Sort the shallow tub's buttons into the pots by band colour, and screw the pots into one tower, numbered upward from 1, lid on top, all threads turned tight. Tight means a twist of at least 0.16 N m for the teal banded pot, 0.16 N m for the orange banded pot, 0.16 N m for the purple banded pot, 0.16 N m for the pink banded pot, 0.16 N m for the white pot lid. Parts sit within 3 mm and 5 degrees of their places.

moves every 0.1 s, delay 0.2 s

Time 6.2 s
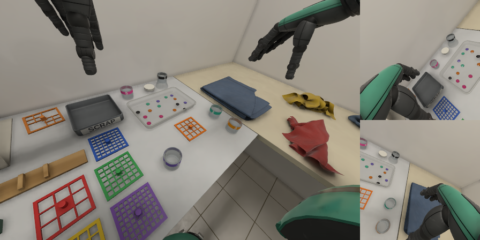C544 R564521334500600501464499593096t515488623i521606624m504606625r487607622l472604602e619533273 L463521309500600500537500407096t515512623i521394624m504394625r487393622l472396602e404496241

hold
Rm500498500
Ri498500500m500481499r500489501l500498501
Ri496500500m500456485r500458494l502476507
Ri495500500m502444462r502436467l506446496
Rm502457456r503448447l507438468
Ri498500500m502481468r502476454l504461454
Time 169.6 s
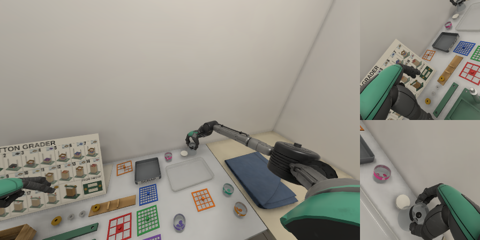C529 R523629398501600501437500577040t515518624i524573625m506575625r491541558l479541553e580566311 L400592290500600500489500401096t515512623i524395624m506394625r490460566l478461560e378542184

R471499442r500502499
R471499442
R471500442
R471499442
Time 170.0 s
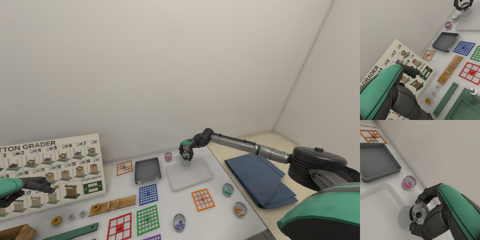C529 R511629376500600501437499578040t515518624i524573625m506575625r490542556l478542551e591566305 L400592291500600500489500401096t515512623i524395624m506394625r490460566l478461560e378542184

R472499443e501504497
R472499444
R473501445
R475504448
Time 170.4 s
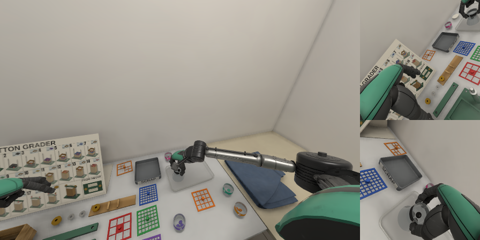C529 R499629353500600501437499578040t515518624i524573625m506575625r490543556l478542551e593567302 L400592291500600500489500401096t515512623i524395624m506394625r490460566l478461560e378542184

R479509458499500501500
R485515469
R492519482
R496518492
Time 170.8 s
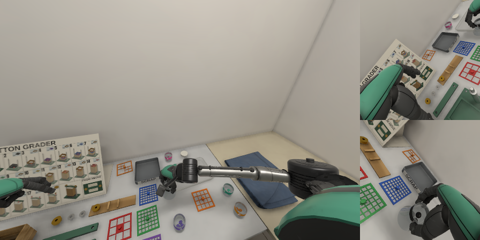C529 R490632334500600500437499578040t515518624i524573625m506575625r490543556l478542551e590573302 L400592291500600500489500401096t515512623i524395624m506394625r490460566l478461560e378542185

R499515498
R500510499
R500505500
R500502501
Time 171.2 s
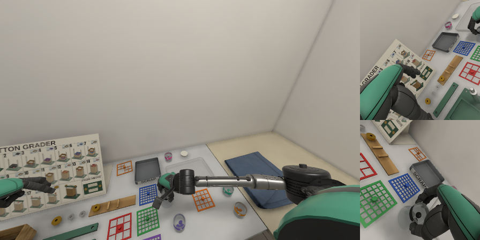C529 R488639330500600500437500578040t515518624i524573625m506575625r490543556l478542551e588578300 L400592291500600500489500401096t515512623i524395624m506394625r490460566l478461560e378542184

R500501500
R500500500
hold
hold
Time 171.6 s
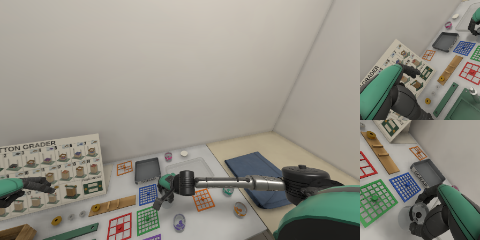C529 R488640330499600500437500578040t515518624i524573625m506575625r490543556l478542551e588578300 L400592291500600500489500401096t515512623i524395624m506394625r490460566l478461560e378542184

R500501500
R500502500
hold
Rt502521496
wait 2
Rt501511498i499495499m500495499
Rt500501500i500500501m500500501
Rt500499500i500501500m500501500
Rt500499500i500502500m500502500
Rt500498500m500502500
Rt500498500i500503500m500503500
Rt500492500i500508500m500508500r500498504l500499503
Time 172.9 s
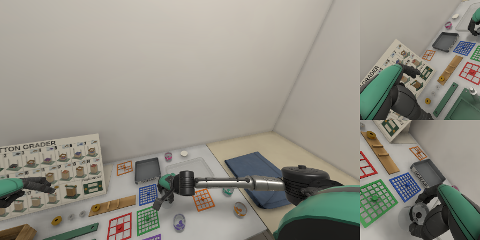C529 R488640330499600500437499578044t515516624i524574626m506576625r490543556l478542551e587578300 L400592291500600500489500401096t515512623i524395624m506394625r490460566l478461560e378542185

Rt500494500i500508500m500506500
Rt500496500r500498507l501498506
Rr500500504
R500497500r500500504l500500503
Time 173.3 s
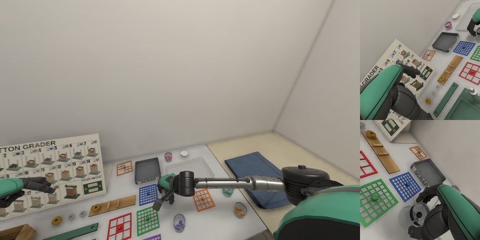C529 R488641330500600500437500578056t515511624i524581626m506583625r490541558l478541553e587578300 L400592291500600500489500401096t515512623i524395624m506394625r490460566l478461560e378542184

R500493500r500500502l500500502
R500486500r500500502l500500502
R501479500r500500502e502490506
R504480501
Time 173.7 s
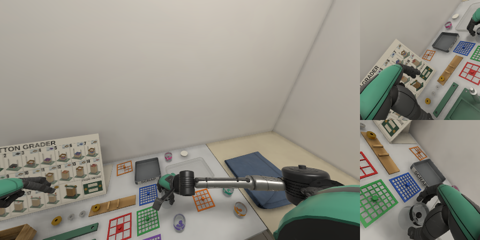C529 R488639330499600500437500578059t515510624i524583625m506583625r490541564l478540558e588578300 L400592291500600500489500401096t515512623i524395624m506394625r490460566l478461560e378542184

R511489502r500499501
R523496503r500499501
R537499505
R551500507
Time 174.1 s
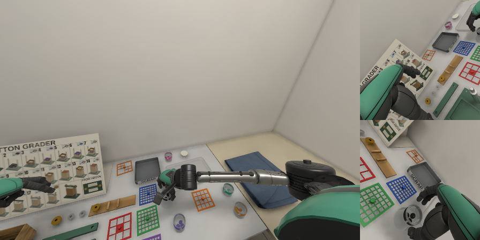C529 R490632330499600500437499578059t515510624i524583625m506583625r490541565l478539559e590574301 L400592290500600500489500401096t515512623i524395624m506394625r490460566l478461560e378542184

R561500509
R566501510
R567502510
R567503510
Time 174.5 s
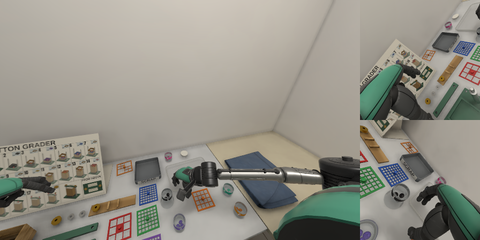C529 R509632333499600501437499577059t515510624i524583625m506583625r490540566l478540559e605562293 L400592290500600500489500401096t515512623i524395624m506394625r490460566l478461560e378542184

R568503510
R566502510
R563502509
R555502508499501500500
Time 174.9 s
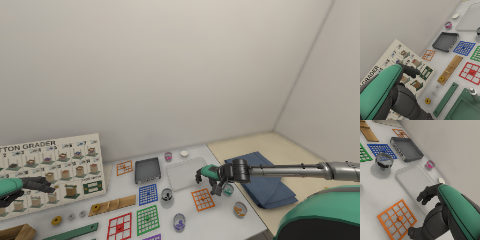C529 R536633337500600501437499577059t515510624i524583625m506583625r490540566l478540559e616542281 L400592290500600500489500401096t515512623i524395624m506394625r490460566l478461560e378542184

R543501507
R528501505e500488496
R514501503e501495497
R505500501e501498498
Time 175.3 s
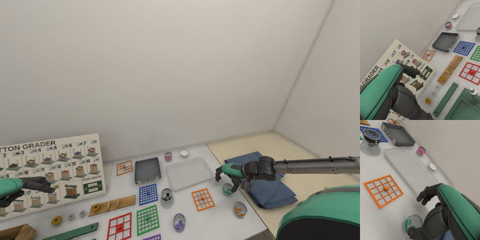C529 R559633340499600500437500578059t515510624i524583625m506583625r490540566l478540559e618530276 L400592291500600500489500401096t515512623i524395624m506394625r490460566l478461560e378542184

Re500499500
hold
hold
R499507499
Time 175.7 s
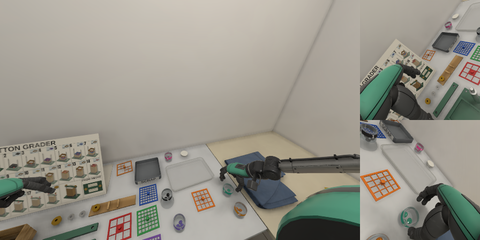C529 R563634340500600500437500578059t515510624i524583625m506583625r490540566l478540559e618529275 L400592291500600500489500401096t515512623i524395624m506394625r490460566l478461560e378542184

R498514499
R498521500
R499522501
R500518500
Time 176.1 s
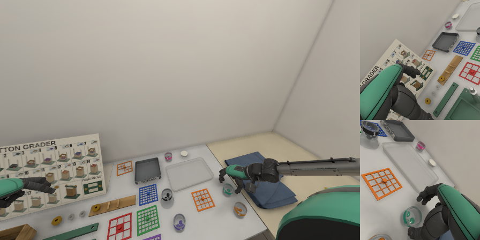C529 R562638340500600500437500578059t515510624i524583625m506583625r490540566l478540559e618531276 L400592291500600500489500401096t515512623i524395624m506394625r490460566l478461560e378542185

R500511500
hold
Rt500503500i500497500m500497500
Rt500505500i500495500m500495500
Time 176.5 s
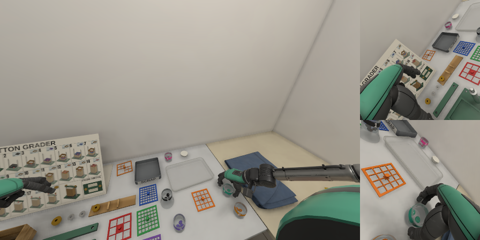C529 R562644340499600500437500578059t515510624i524583625m506583625r490540566l478540559e618537277 L400592291500600500489500401096t515512623i524395624m506394625r490460566l478461560e378542184

Rt500505500m500495500
Rt500505500i500495500m500495500
Rt500504500i500495500m500495500
Rt500504500i500495500m500495500
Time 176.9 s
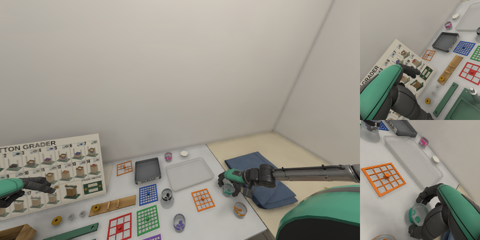C529 R562644340500600500437500578050t515514624i524579625m506579625r490540566l478540559e618537278 L400592291500600500489500401096t515512623i524395624m506394625r490460566l478461560e378542184

Rt500504500i500495500m500495500
Rt500499500i500495500m500500499
Ri500494500m500501500
Rt500505499i499498499m500497499
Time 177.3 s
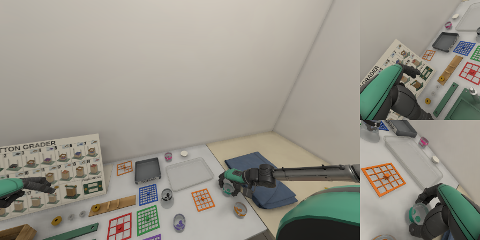C529 R562644340500600500437500578043t515516625i524573626m506575626r490540566l478540559e618537278 L400592291500600500489500401096t515512623i524395624m506394625r490460566l478461560e378542184

Rt501515498i499496499m500493499r500500498l500500498
Rt501523496i499493498m500489497r500500497
Rt501522496i499491498l501500497
R500498500i499490498m499489497r500500497
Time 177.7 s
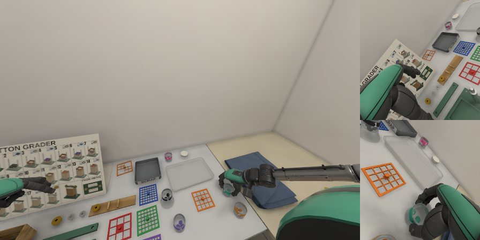C529 R562644340500600500437500578041t515517624i524572625m506574625r490540565l478540558e618537278 L400592291500600500489500401096t515512623i524395624m506394625r490460566l478461560e378542184

R500494500r500500497l501501498 L501500500500500499500t500497501i500506501m500503500
R500489500l501501498 L505502504500498497500t500492501i500511501m500508500
R500484500m500489497r500500497l500500498 L511505509502496494500t500488501i500513501m500512500
R499484500500499500500l500500498 L521510517504493489500t500489501i500505500m500512500
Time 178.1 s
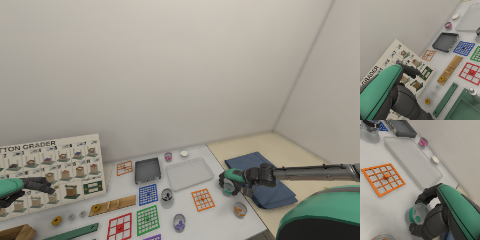C529 R562643340500600500437500578040t515518624i524572625m506574625r490540561l479540555e618536277 L401592291501600500489500401096t515511623i524398625m506395625r490460566l478461560e378542184

R499486500500498500500r500500497l500500498 L530513523505490484500t500495500i500503500m500505500
R495487498500493500500 L537516528506487481500
R490485498500488500500r500501498l500501498 L540517531507486479500t500494500i500504500m500502500r500499499l501499499
R485487498500483500500 L539517527507487480500t500498500i500501500m500502500r500499500l501500500e494497531
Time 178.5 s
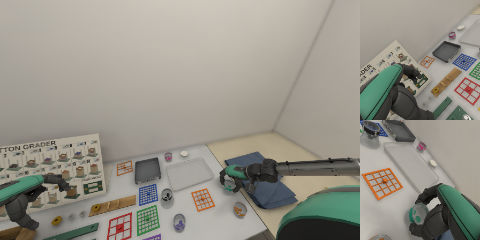C529 R562637340500600500435500576040t515517624i524572625m506574625r491540559l479540553e618532276 L411596299518598506501506400077t515499625i524407626m506407625r490460566l478461560e376540190

R481489498500479500500 L534515521506489482500t500494500i500502500m500504500r500500499l501500499e497501527
R478491497500476500500t502521496r499501499l500501499 L530512517506490484500t500501500i500499500m501500500r500500501l500500501e499509523
R476491496501474501500 L531512515505490485500t500502500
R470493494500467501500 L537516513506488482500m500499500
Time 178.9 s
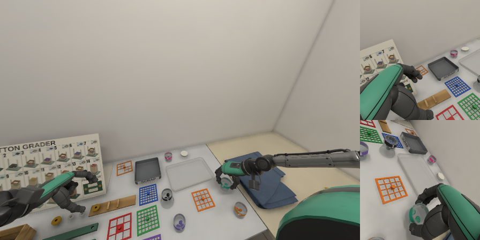C529 R556632339500600500418500558040t515517624i524572625m506574625r491541557l478541551e617529277 L426603309540590519521511403070t515495625i524410626m506409625r490460565l479461559e375539202

R464494494500460501500r500502499 L544519510507486479500
R460495494500454500500 L550522506508484475500l500500499
R457494493500451500500 L554523503509482473500
R455494492500449500500e469550535 L555525500509482474500e521562518
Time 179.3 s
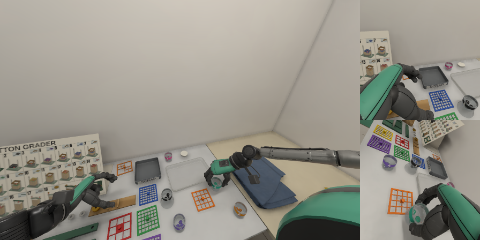C529 R543629337500600500401500512040t515517624i524572625m506574625r490542556l478542551e616540281 L443609314557575534540511409074t515498625i524409626m506409625r490460566l479461560e375549211

R454493492500448500500e459544540 L552527500508484476500e529565515
R454493492501447500500e449538542 L546530504507488481500e537566506
R454494491500446500500e440532541 L537534509505491487500e543564497
R453494491500446500500 L527532512502494493500e542551494
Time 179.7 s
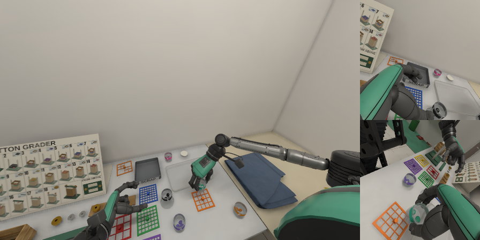C529 R524626334500600500418500443040t516517624i524572625m506574625r490543556l478542551e604559295 L465619315568548555561503421074t515498625i524409626m506409625r490460566l478461559e383573218

R453494491500446499500 L520529514e537539494
R454495491500448499500 L514522512e529526496
R455497492500450500500e429499522 L509514508e519516498
R461500493500456500500e438487517 L504507504e510508499
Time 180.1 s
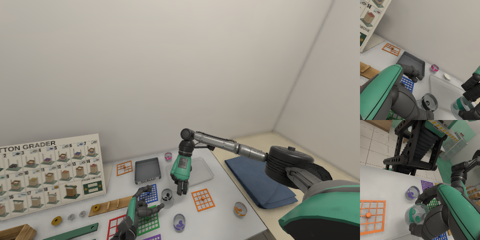C529 R505624331500600500480500402040t516517624i524572625m506574625r490543556l478542551e578570310 L477631321569540560566499425074t515498625i524409626m506409625r490460566l478461559e399595217

R470501494501465500500e451480514
R480501496501477500500e468482508
R490501498500488500500e483489504
R497501499500495500500e493495502
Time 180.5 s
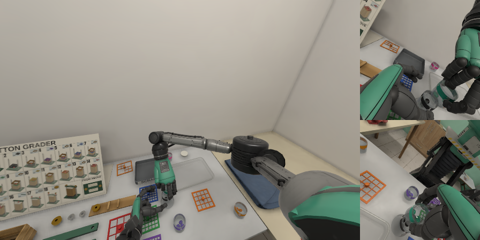C529 R490624329500600500536500407040t516517624i524572625m506574625r490543556l478542551e553566318 L479634322569540560566499425074t515498625i524409626m506409625r490460566l478461559e405599216

hold
hold
hold
L504505503e509506499
L509511507e519513497
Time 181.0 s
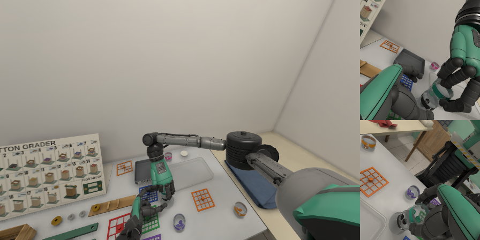C529 R488625328500600500543500410040t516517624i524572625m506574625r490543556l478542551e548563319 L478634322569541560566499425074t515498625i524409626m506409625r490460566l478461559e404599216

L514516511e529518497
L516518512e530517501
L516515512
L514510511
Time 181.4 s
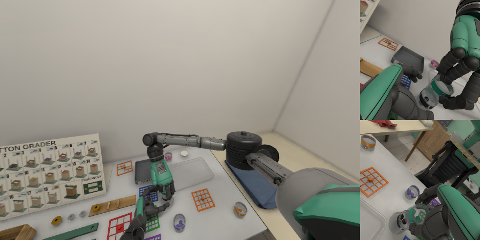C529 R489625328500600500543500410040t516517624i524572625m506574625r490543556l478542551e549563319 L482638325569540560566499425074t515498625i524409626m506409625r490460566l478461559e411604215

L509505509
Rt500521496 L505503505
L502501502
Lt500498500i500502500m500503500
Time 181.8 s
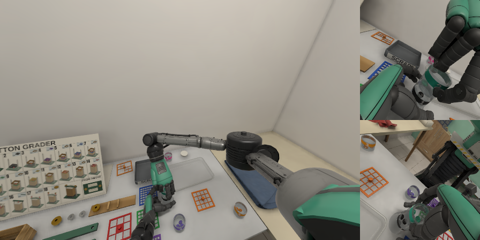C529 R489625328500600500543500410040t516517624i524572625m506574625r490543556l478542551e549563319 L487643329569540560566499425074t515498625i524409626m506409625r490460566l478461559e419607218

Lt500496500i500504500m500505500
L500500500i500504500m500505500
Lt500496500i500504500m500505500
Lt500496500i500504500m500505500
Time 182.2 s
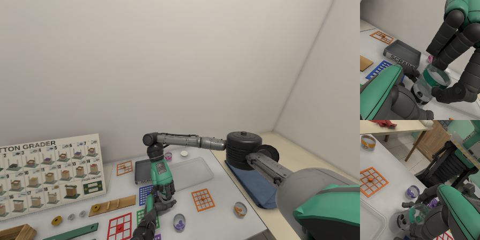C529 R489625328500600500543500410040t515517624i524571625m506574625r490543556l478542551e549563319 L488643330569540560566500425071t515496625i524411626m506411625r490460566l478461559e420607219

Lt500496500i500504500m500505500
Lt500496500i500505500m500505500
Lt500496500i500505500m500505500
Lt500496500i500505500m500505500
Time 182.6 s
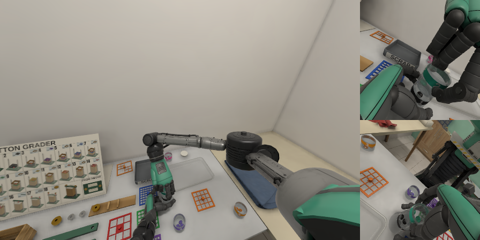C529 R489625328500600500543500410040t515517624i524571625m506574625r490543556l478542551e549563319 L488643330569540560566500425060t515492625i524416626m506417625r490460566l478461559e420607219

Lt500496500i500505500m500505500
Lt500496500i500505500m500505500
Rt502521495 Lt500496500i500505500m500505500
Lt500496500i500505500m500505500
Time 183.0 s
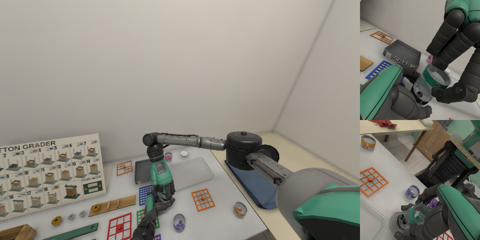C529 R489625328500600500543500410040t515517624i524571625m506574625r490543556l478542551e549563319 L488643330569540560566500425050t515487625i524421626m506423625r490460566l478461559e420607219

Lt500496500i500506500m500505500
Lt500501500i500506500m501500500
Li500506500
Li500503500
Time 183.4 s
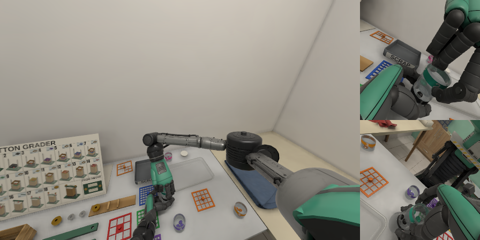C529 R489625328500600500543500410040t515518624i524571625m506574625r490543556l478542551e549563319 L488643330569540560566500425042t515484625i524428626m506427626r490460566l478461559e420607219

Lt501484498i499506499m499508498r500500498l501500499
Lt502469492i498511496m499515495r500500497l501500497
Lt503460487i498517494m499518493
Lt503463488m499518493r500500497
